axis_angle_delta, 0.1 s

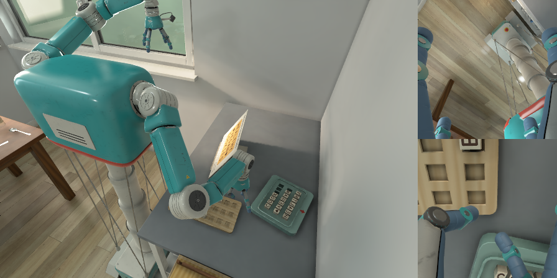R 107 -549 77, -2 0 -100, 70 -72 -1, 29, tips 0 -21 124, 95 0 110, 0 21 123, -97 0 108. L 418 -16 568, 0 0 -100, 0 -100 0, 126, tips 0 73 123, 73 0 123, 0 -73 123, -73 0 123. Base. Camera -476 -656 894, 70 30 -65, 39 -92 0

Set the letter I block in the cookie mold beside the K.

right position: -1.7 2.8 0.1; rotation: 0.07 -0.02 1.00 9.5; gripper: 2.9; thumb: 0.0 0.0 0.0; index: 0.2 0.0 -0.2; middle: 0.0 0.0 0.0; ring: 0.0 0.0 0.0
left position: 0.0 0.0 0.0; rotation: -0.34 -0.94 0.05 0.1
base: 0.0 0.0 0.0
